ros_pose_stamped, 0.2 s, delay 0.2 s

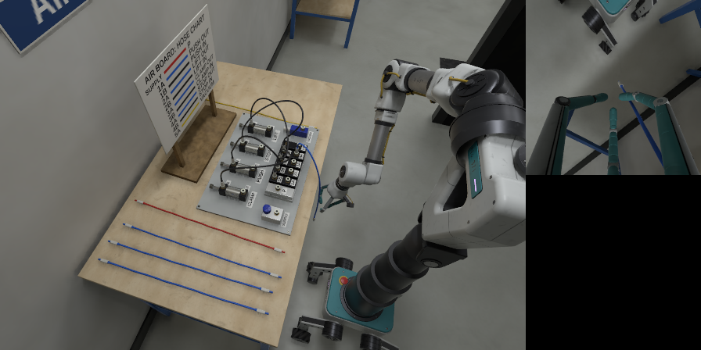R 271 -272 649, 20 0 -98, 94 29 19, 25, tips 0 -19 200, 16 9 199, -17 9 199. Base. Camera 330 417 1841, 18 -53 -83, -95 -31 -1
pose: {position: {x: 0.2709, y: -0.2723, z: 0.6494}, orientation: {x: 0.594, y: 0.798, z: 0.059, w: 0.080}}
gripper: {position: 0.0253}
thumb: {thumb_x: 0.0000, thumb_y: -0.0190, thumb_z: 0.1996}
index: {index_x: 0.0164, index_y: 0.0092, index_z: 0.1994}
middle: {middle_x: -0.0168, middle_y: 0.0095, middle_z: 0.1994}
base: {forward: 0.0000, left: 0.0000, turn_left: 0.000}

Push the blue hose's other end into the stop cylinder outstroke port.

pose: {position: {x: 0.2816, y: -0.2444, z: 0.6048}, orientation: {x: 0.602, y: 0.792, z: 0.059, w: 0.079}}
gripper: {position: 0.0255}
thumb: {thumb_x: 0.0000, thumb_y: -0.0189, thumb_z: 0.1997}
index: {index_x: 0.0167, index_y: 0.0094, index_z: 0.1995}
middle: {middle_x: -0.0170, middle_y: 0.0095, middle_z: 0.1995}
base: {forward: 0.0001, left: -0.0002, turn_left: 0.000}
